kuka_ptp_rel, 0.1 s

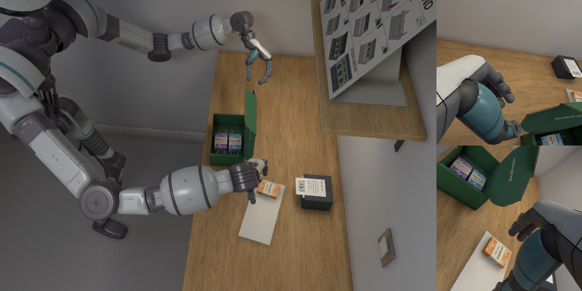R joints 73 27 -50 66 83 -72 -69, 861 -121 1008, 25 -1 -97, 2 100 -1, 103, tips 22 -4 153, 30 119 155, 5 120 155. L joints 39 34 5 92 63 -85 39, 739 368 1063, -3 -75 -66, -94 -21 28, 36, tips 21 -30 153, 30 -86 155, 6 -86 154. Torso joints 547. Base. Camera 916 -831 2220, -16 56 -81, 96 28 0

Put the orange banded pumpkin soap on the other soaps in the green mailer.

R: PTP_REL {A1 0.44, A2 -1.99, A3 -0.52, A4 -1.54, A5 -1.67, A6 1.39, A7 0.83}
L: PTP_REL {A1 0.04, A2 -0.01, A3 -0.03, A4 -0.08, A5 -0.02, A6 0.01, A7 -0.03}
